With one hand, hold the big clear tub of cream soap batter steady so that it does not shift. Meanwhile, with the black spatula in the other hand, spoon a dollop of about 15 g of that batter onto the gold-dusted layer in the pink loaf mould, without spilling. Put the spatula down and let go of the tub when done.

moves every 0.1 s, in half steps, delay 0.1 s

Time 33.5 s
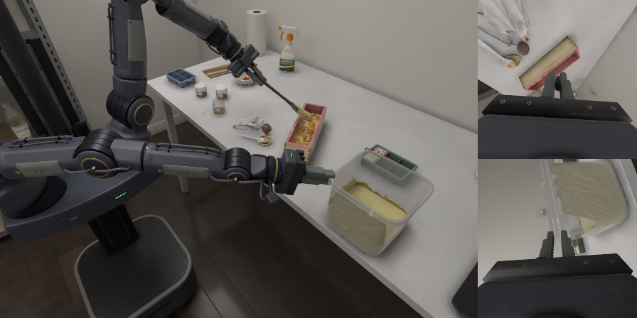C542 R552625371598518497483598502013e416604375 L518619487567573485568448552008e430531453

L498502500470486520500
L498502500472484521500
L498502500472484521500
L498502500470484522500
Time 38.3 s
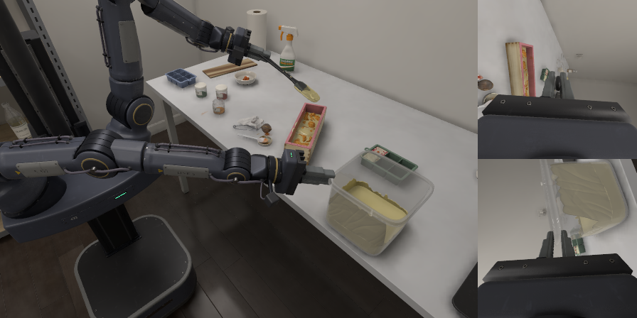C542 R552625371598517497483598502013e416604375 L523595485594533488529407477008e425529446

L561504429497534497500
L563504429497532497500
L564502426497530497500
L564500426498530499500
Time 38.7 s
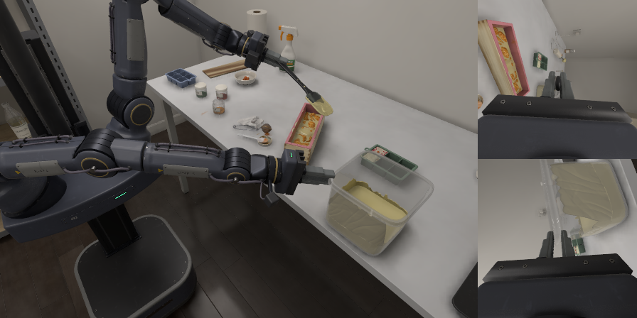C542 R552625371598517497483598502013e416604375 L537596470589530466520406472008e431532456

L564498426498530500500
L561496429500528500500
L559492430502526500500e547532540
L559490430502526500500e550536537
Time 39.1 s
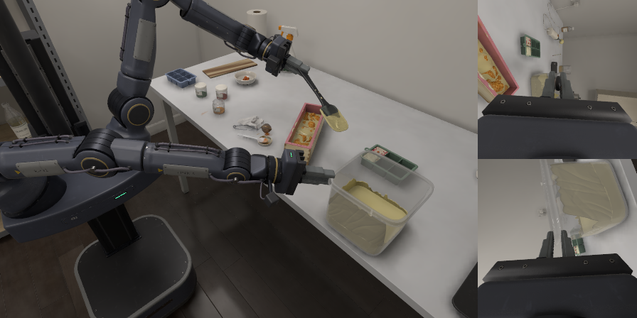C542 R552625371598517497483598502013e416604375 L551597455580529447514406468008e441537464

L560490434502524500500
L560492425502526500500
L558490426502526500500
L559490423502524501500
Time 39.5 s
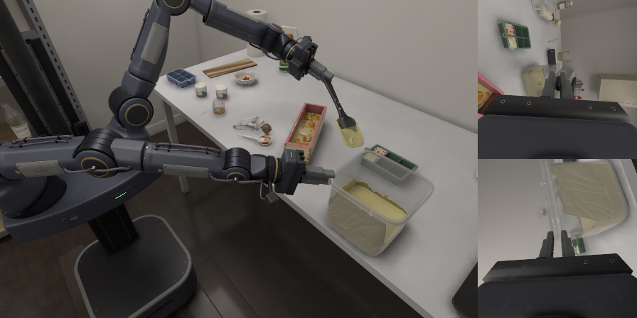C542 R552625371598517497483598502013e416604375 L565595439568531433507407464008e453545470

L560490419504524501500
L559490415504524499500
L558490418501524498500
L553492421506524499500
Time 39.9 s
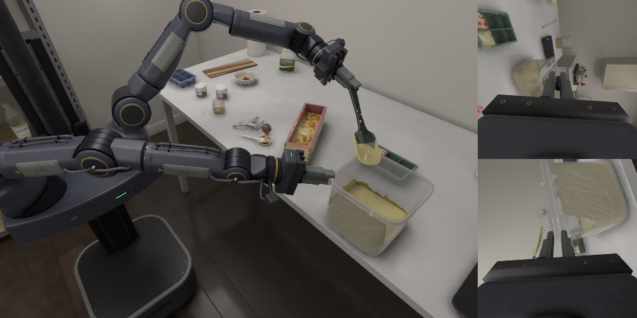C542 R552625371598517497483598502013e416604375 L578594422554534423501408461008e469557468

L542492430512520497500
L527494442519512495500
L512498458526506496500
L502502467532502494500
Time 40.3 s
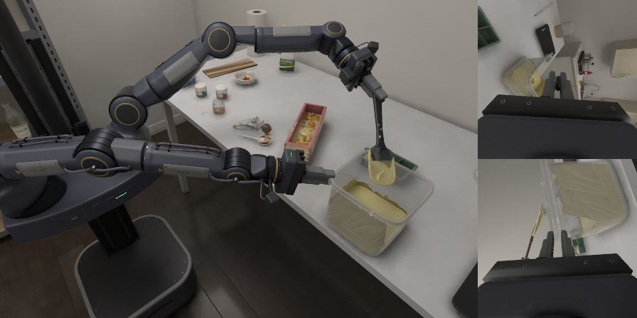C542 R552625371598517497483598502013e416603375 L587594406543541419494412453008e483571456

L494508468535500493500
L493512471536500495500
L492516475536500495500
L493522479536500495500
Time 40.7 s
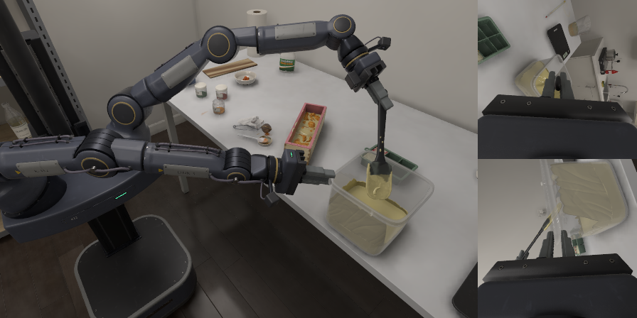C542 R552625371598517497483598502013e416604375 L588596400544558431490427432008e484570447

L494526483533500494500
L494530485532500494500
L493532487530500497500
L494532491524500498500
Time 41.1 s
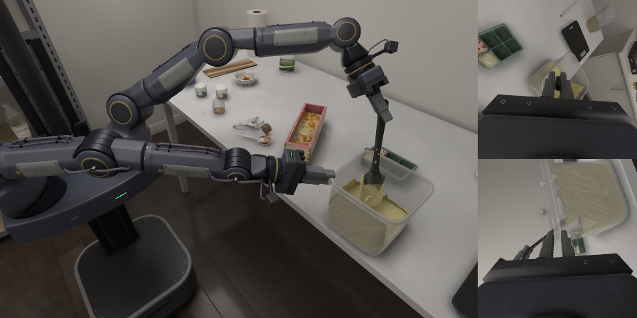C542 R552625371598517497483598502013e416604375 L587602395546572448488447416008e483567439

L497530497514500499500
L496530501508500498500
L494528501
L494516501
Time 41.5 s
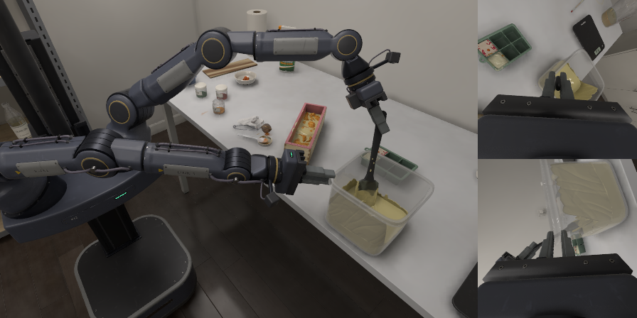C542 R552625371598517497483598502013e416604375 L587609394547577457487458410008e482567435

hold
hold
hold
hold
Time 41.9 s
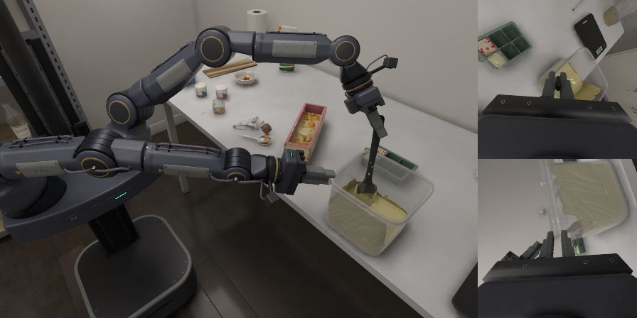C542 R552625371598517497483598502013e416604375 L587612394547577457487458410008e482566435

hold
hold
L497498503502500500536
hold
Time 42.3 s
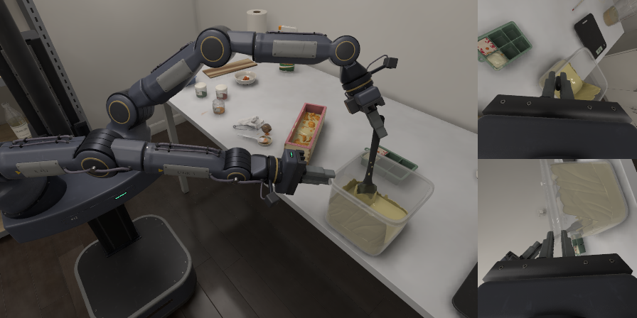C542 R552625371598517497483598502013e416604375 L587612394547577457487458410008e482566436

hold
hold
hold
hold
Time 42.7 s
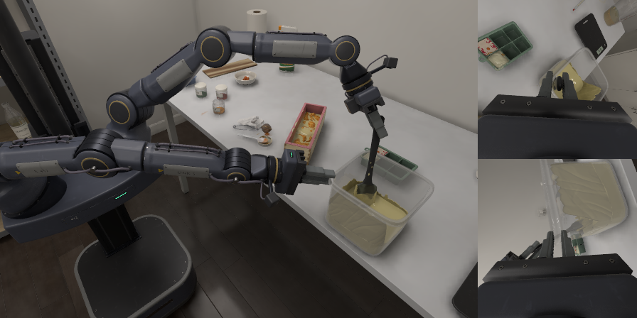C542 R552625371598517497483598502013e416604375 L587612395547577458487458410024e482566436

hold
hold
R494498500500500500527
L491486504
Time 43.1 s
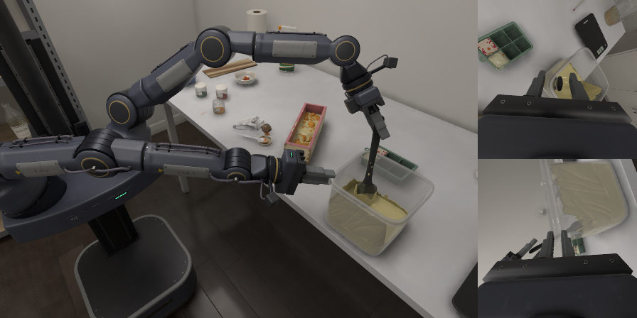C542 R552625371598517497483598502013e416604375 L587612395547577458487459410044e482566435

L481470513500500500504
L472458521
L469458524500500500505
L470460522500498500500
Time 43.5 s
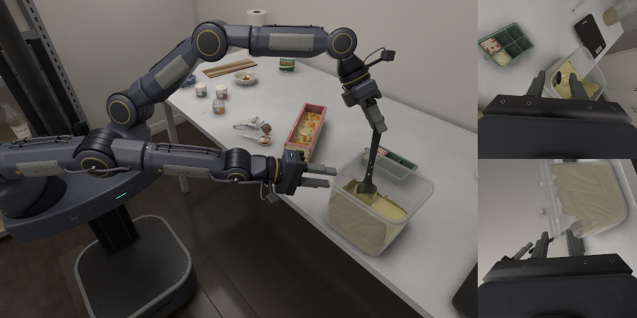C542 R552625371598518497482598502040e416603375 L584607397547577458487459410047e479562437

L469462518500496502500
L468474504499490504500
L465488490498482509497
R485496499 L462502479499476511500
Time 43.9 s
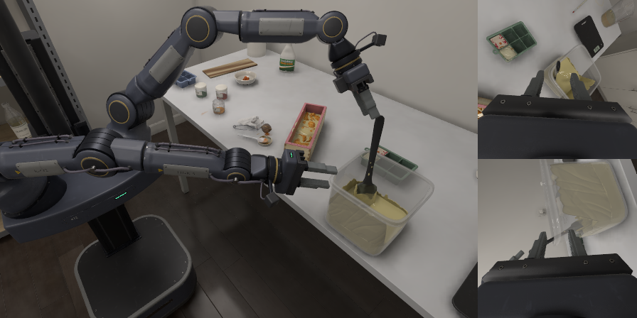C542 R552625371598518497482598502040e416603375 L578600400548578459491458410049e473555440

R469492499 L462508472499472511500
R455488503 L462512470499470511500
R447488503e478416501 L459514469497468513500
R442490500e474422502 L457514467498466515496
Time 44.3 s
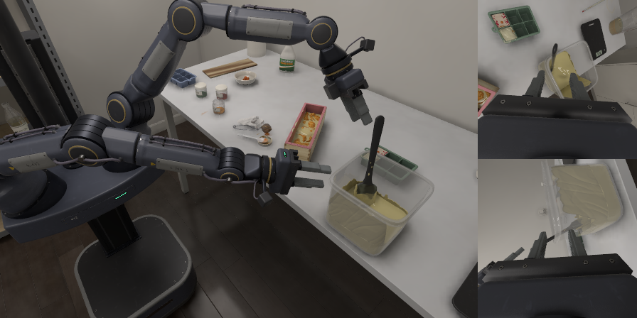C542 R547624371598517497483598502040e413591373 L571602395549581468512457410046e467549436

R433486496e471424493 L457514467498466515500
R426484492500500500505 L456514465497466513500
R419480489 L456514465497466513500
R415480488500500500507 L459516469497470513497
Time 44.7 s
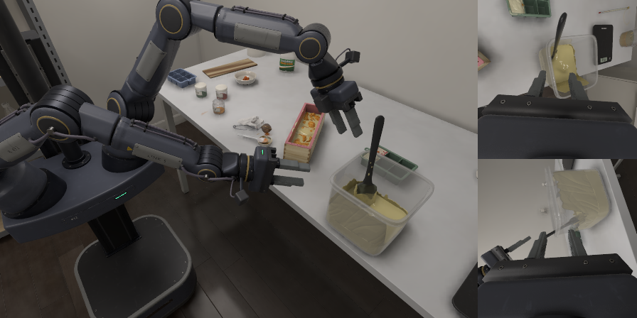C542 R533621370599517497483599502040e406573372 L562605388547586478539458418042e462546429

R412480487 L469524473499474511500
R412480487500500500503 L478536479500482508500
R412480485 L492548483499490504500
R424484486e454454489 L500546492
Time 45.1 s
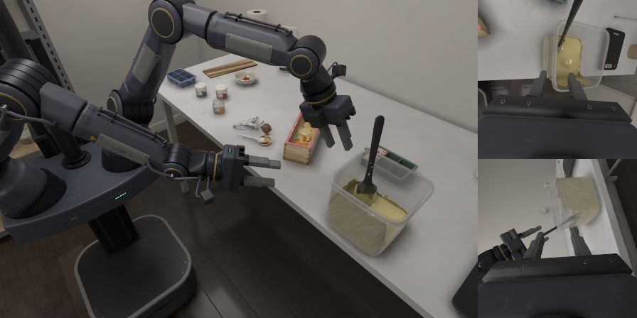C542 R515617367599517497483599502050e395558368 L556611382543589486557461427039e460546423

R459492492e477476498 L499526496
R487496499e494494501
Re502502500
hold
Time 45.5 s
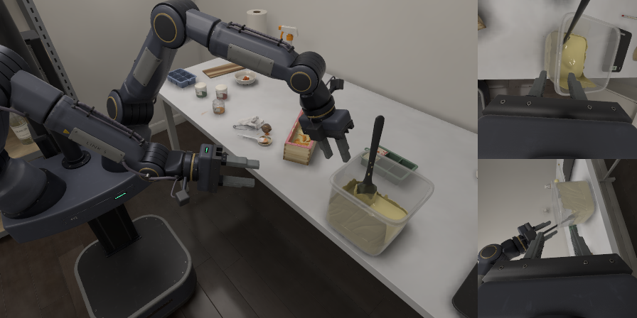C542 R505615366599517497483599502050e389552366 L556617380543589486558461429039e462548421

L498496500
L498498500
L501512496
L506526490
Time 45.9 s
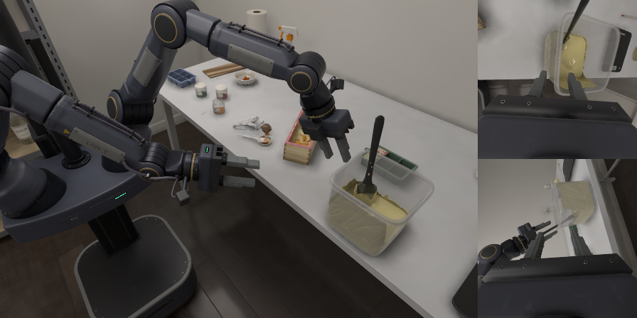C542 R505615366599517497483599502050e389552367 L556617380543589486558461429039e462548421

L508534490
L508530492500498500500
R496498501 L506526492
L504522493
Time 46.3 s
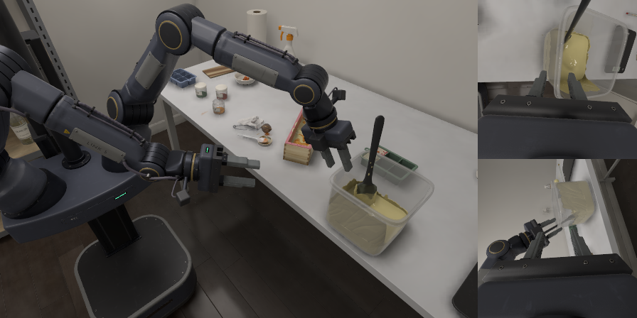C542 R505615366599517497483599502050e389552367 L558624378542590486559461429039e464551419

L501514496
L500504500
hold
L496498501500500500495
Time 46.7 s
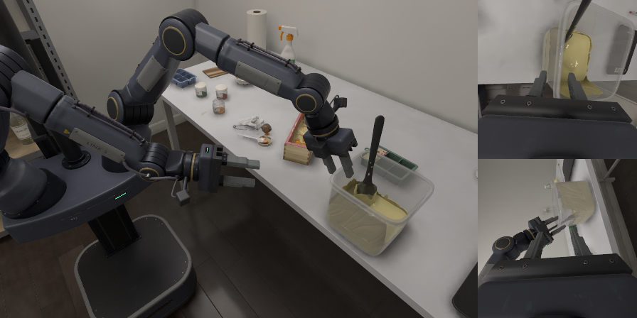C542 R505615366599517497483599502050e389552367 L560628377543589486559461429039e466553417

hold
L496496501500500500495
L498496500500500500495
hold
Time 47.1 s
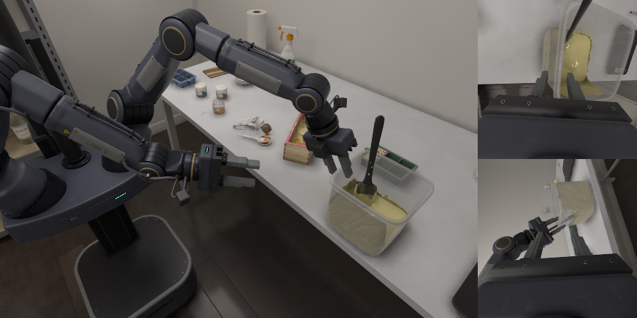C542 R505615366599517497483599502050e389552367 L559628377542590486559461429034e466553417

hold
hold
L496498501500500498495
hold
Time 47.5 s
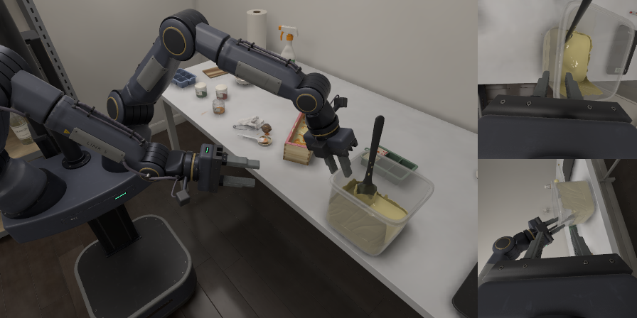C542 R505615366599517497483599502050e389552367 L560628377542590486559461429029e466553417

L496498501500500500495
hold
L498498500500500500495
hold
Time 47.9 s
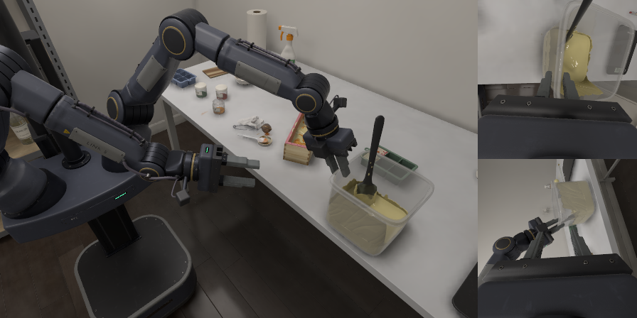C542 R505615366599517497483599502050e389552367 L559628377543589486559461429020e466553417

L496498501500500500495
hold
L496498501500500500496
hold
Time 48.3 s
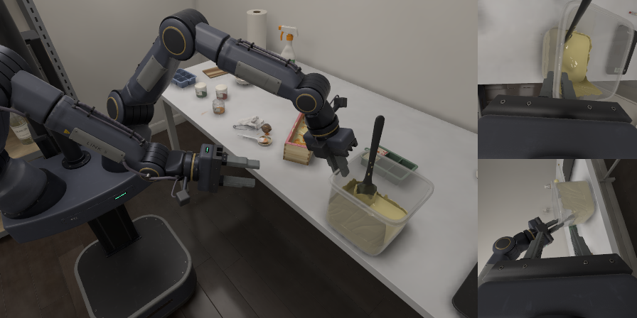C542 R505615366599517497483599502050e389552367 L560628377543589486559461429014e466553417

L496498501500500500496
L496498501500500500504
hold
hold
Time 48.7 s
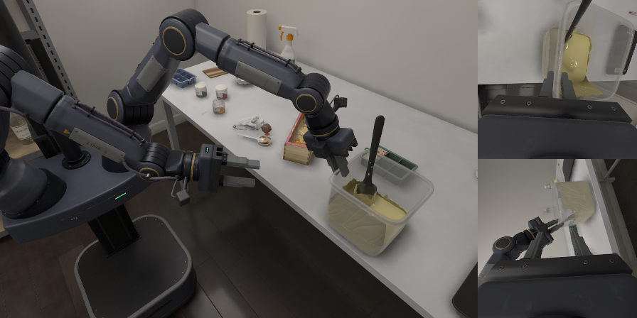C542 R505615366599517497483599502050e389552367 L560628377542589486559461429013e466553417

L501498504500506500500
L508498508500514500500
L515498511500520498500
L519496510500522498500
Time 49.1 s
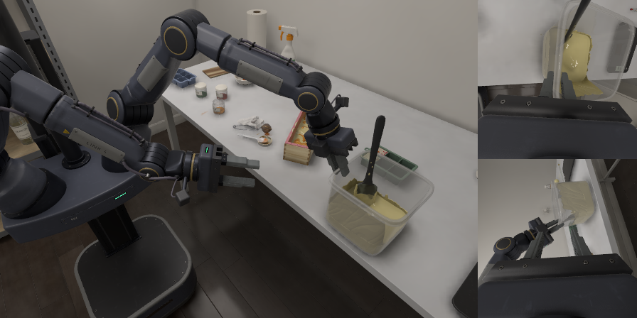C542 R505615366599517497483599502050e389552367 L560628378541590485556462427014e467553418

L521496509500524498500
L523496509500526498500
L523496509499528496500
L523494511499528496500
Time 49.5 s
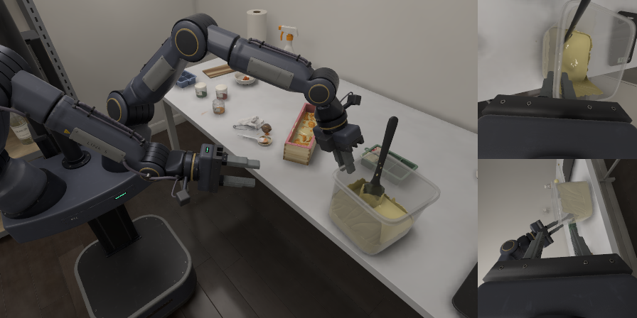C542 R505615366599517497483599502050e389552367 L565628380538590478543462418014e472557423

L525494510500528498500
L525494508500526498500
L522494505500524498500
L519494503498524499500
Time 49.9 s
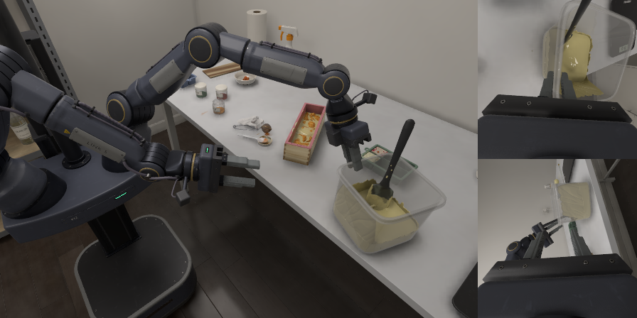C542 R505615366599517497483599502050e389552366 L571628383533590471527462412014e478563426

L517494504500520498500
L516494504500516498500
hold
L500494500498504499500
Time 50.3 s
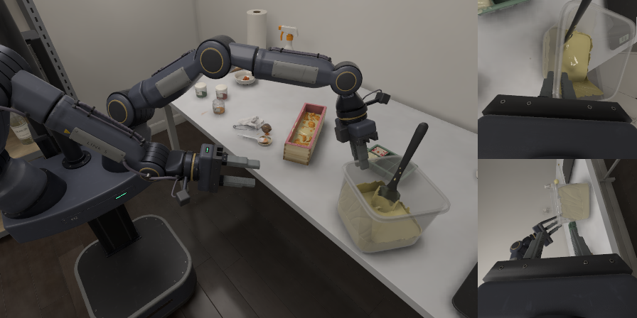C542 R505615366599517497483599502050e389552366 L575628383529590467514462409013e483570427

hold
hold
hold
hold
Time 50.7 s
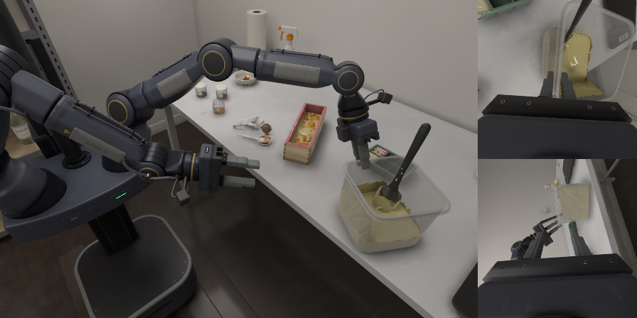C542 R505615366599517497483599502050e389552366 L576628383528590466512462408013e484571427

L496492499
L496490499
hold
hold
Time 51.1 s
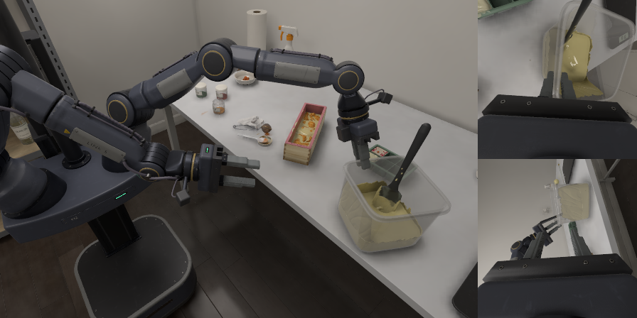C542 R505615366599517497483599502050e389552366 L576628383528590466512462408013e484571427

hold
hold
hold
L496492501498500499526
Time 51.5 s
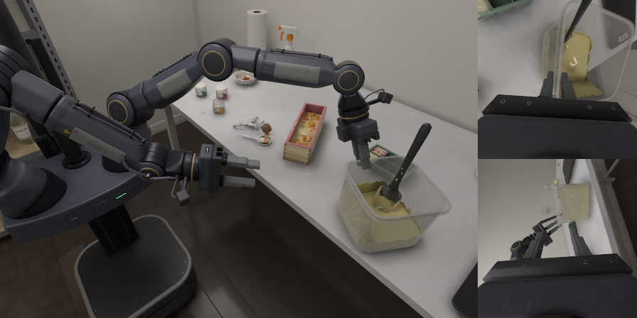C542 R505615366599517497483599502050e389552366 L576628383528590466512462408013e484571427

hold
hold
hold
hold
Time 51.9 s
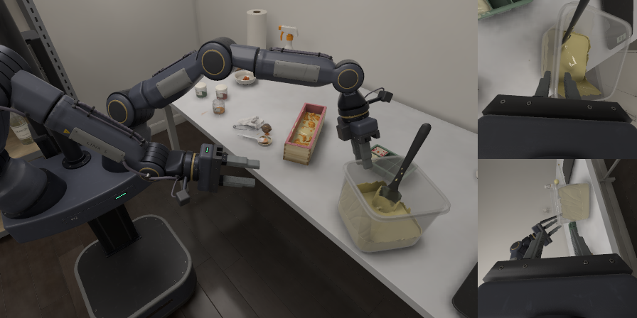C542 R505615366599517497483599502050e389552366 L576626383529589466512461409032e483571427

hold
hold
L493486506
L491468513500500500504
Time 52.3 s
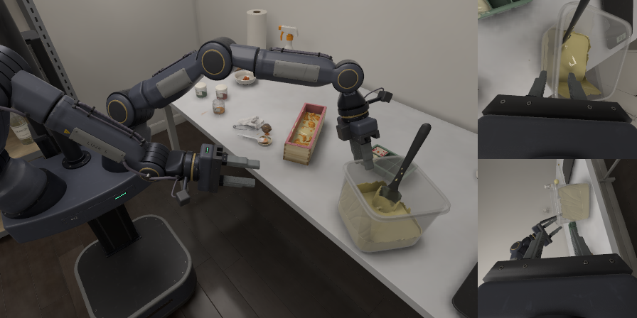C542 R505615366599517497483599502050e389552366 L576627383529589465512461409039e483571427

L490454519
L491450521502500500507
L482450521
L470452520500500500509
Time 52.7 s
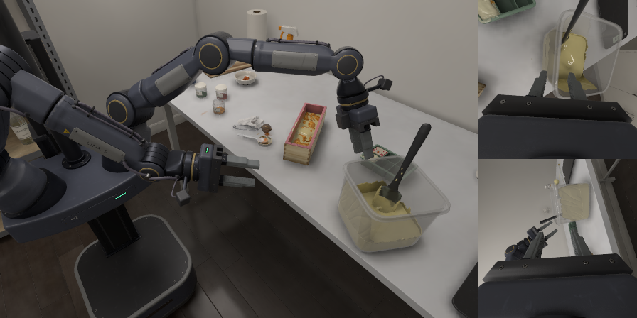C542 R505615366599517497483599502050e389552366 L575619387529589466512461409042e482568429

L452452522
L432454525500500500505
L420454526
L417456525500500500504
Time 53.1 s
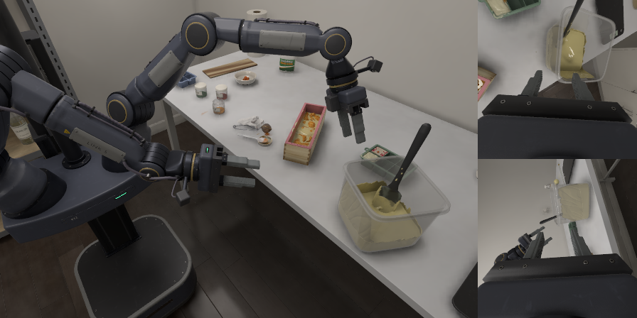C542 R505615366599517497483599502050e389552366 L566610391529589466512461409056e473555434

L419458524
L419458524
L437466520
L467482510
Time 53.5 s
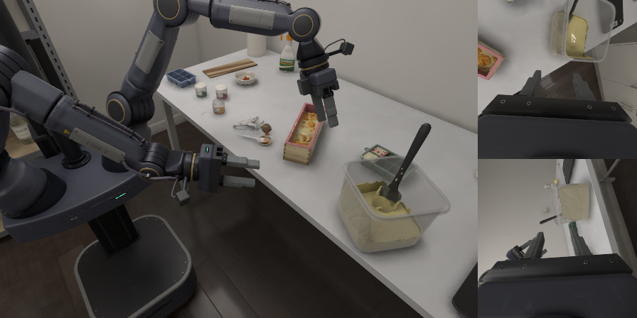C542 R505615366599517497483599502050e389552366 L549601397530589466512461409060e457542443

hold
hold
L498498499
hold
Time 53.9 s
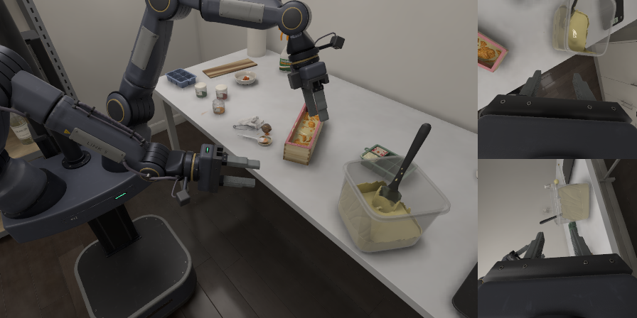C542 R505615366599517497483599502050e389552366 L545599398529589466512461409060e454540445

hold
L498500500
hold
hold
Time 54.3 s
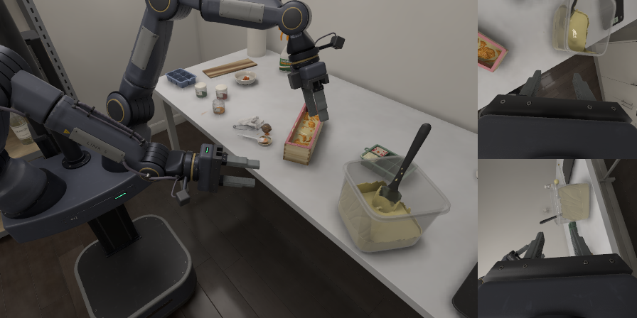C542 R505615366599517497483599502050e389552366 L545599398529589466512461409060e454540445

hold
hold
hold
hold
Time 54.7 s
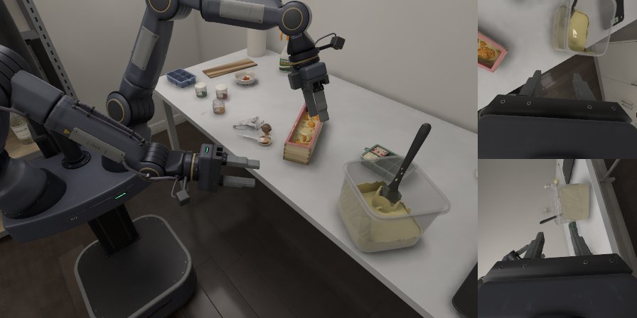C542 R505615366599517497483599502050e389552366 L545599398529589466512461409060e454540445

hold
hold
hold
hold
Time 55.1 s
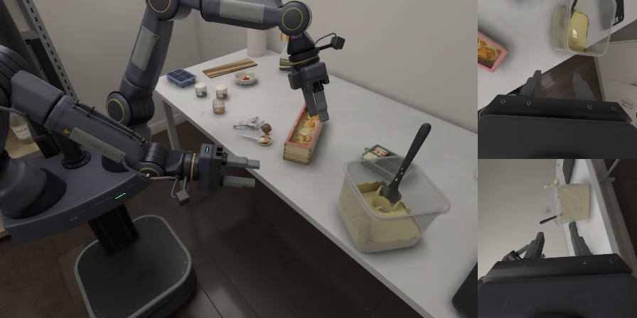C542 R505615366599517497483599502050e389552366 L545599398529589466512461409060e454540445

hold
hold
hold
hold
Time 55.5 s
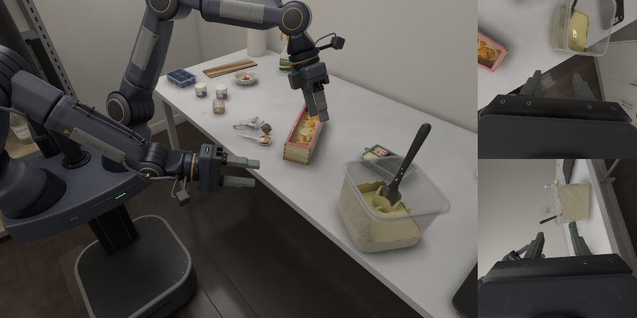C542 R505615366599517497483599502050e389552366 L545599398529589466512461409060e454540445

hold
hold
hold
hold
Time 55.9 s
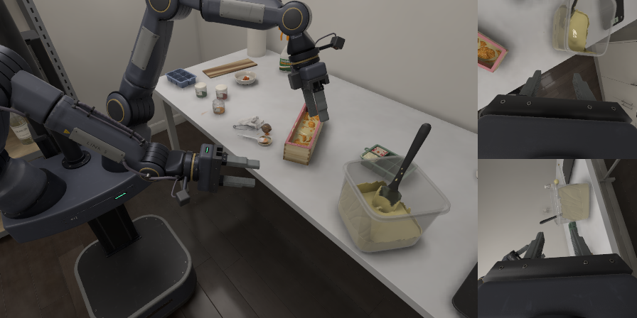C542 R505615366599517497483599502050e389552366 L545599398529589466512461409060e454540445

done
